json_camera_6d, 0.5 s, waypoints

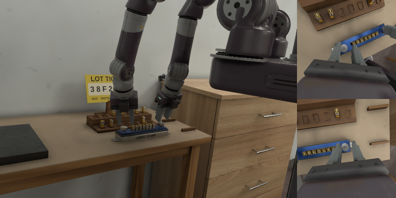R 58 73 1096, -22 79 57, 81 -17 55, 34. L -85 80 996, 0 79 61, 100 -3 4, 34. Base. Camera 1147, 10 -97 -21
{"right": {"position": [0.058, 0.073, 1.096], "rotation": [-0.538, -0.590, 0.602, 0.813, -0.175, 0.555], "gripper": 0.034}, "left": {"position": [-0.085, 0.080, 0.996], "rotation": [-0.052, -0.612, 0.789, 0.999, -0.033, 0.040], "gripper": 0.034}, "base": [0.000, 0.000, 0.000]}

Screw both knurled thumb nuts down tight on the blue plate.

{"right": {"position": [0.057, 0.073, 1.094], "rotation": [-0.597, -0.252, 0.762, 0.802, -0.160, 0.576], "gripper": 0.034}, "left": {"position": [-0.086, 0.084, 0.993], "rotation": [-0.075, -0.266, 0.961, 0.997, -0.033, 0.069], "gripper": 0.034}, "base": [0.000, 0.000, 0.000]}
